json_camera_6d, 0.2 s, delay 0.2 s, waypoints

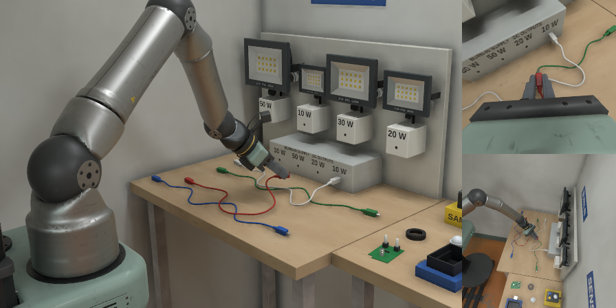R 133 48 1534, 72 55 43, 25 36 -90, 13. Base. Camera 573, -4 -95 -30
{"arm": {"position": [0.133, 0.048, 1.534], "rotation": [0.644, -0.755, -0.123, 0.254, 0.363, -0.896], "gripper": 0.013}, "base": [0.000, 0.000, 0.000]}

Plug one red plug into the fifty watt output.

{"arm": {"position": [0.134, 0.042, 1.609], "rotation": [0.567, -0.821, 0.065, 0.570, 0.335, -0.750], "gripper": 0.000}, "base": [0.000, 0.000, 0.000]}
